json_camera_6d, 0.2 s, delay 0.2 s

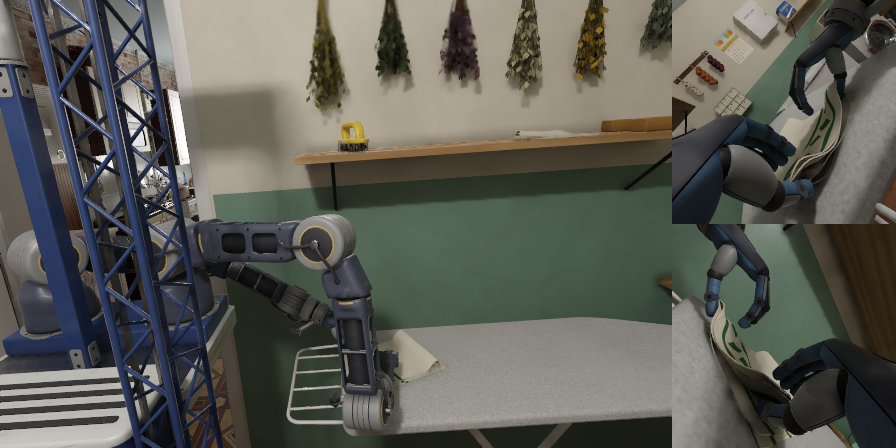R 119 360 882, 28 55 79, 21 -83 51, 25, tips 13 22 104, 18 60 105, 3 60 105, -10 60 102. L 55 332 978, 53 85 0, -75 47 47, 28, tips 12 -19 105, 18 -59 105, 3 -59 105, -11 -60 102. Camera 1470, -7 -97 -24
{"right": {"position": [0.119, 0.360, 0.882], "rotation": [-0.936, -0.023, 0.350, 0.211, -0.834, 0.510], "gripper": 0.025, "thumb": [0.013, 0.022, 0.104], "index": [0.018, 0.060, 0.105], "middle": [0.003, 0.060, 0.105], "ring": [-0.010, 0.060, 0.102]}, "left": {"position": [0.055, 0.332, 0.978], "rotation": [-0.397, 0.247, -0.884, -0.750, 0.469, 0.467], "gripper": 0.028, "thumb": [0.012, -0.019, 0.105], "index": [0.018, -0.059, 0.105], "middle": [0.003, -0.059, 0.105], "ring": [-0.011, -0.060, 0.102]}}

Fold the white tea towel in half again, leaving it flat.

{"right": {"position": [0.117, 0.357, 0.871], "rotation": [-0.933, -0.015, 0.361, 0.212, -0.830, 0.515], "gripper": 0.038, "thumb": [0.007, 0.009, 0.105], "index": [0.018, 0.061, 0.106], "middle": [0.003, 0.060, 0.106], "ring": [-0.010, 0.060, 0.102]}, "left": {"position": [0.046, 0.332, 0.975], "rotation": [-0.397, 0.247, -0.884, -0.750, 0.469, 0.467], "gripper": 0.028, "thumb": [0.012, -0.019, 0.105], "index": [0.018, -0.059, 0.105], "middle": [0.004, -0.060, 0.106], "ring": [-0.010, -0.061, 0.103]}}
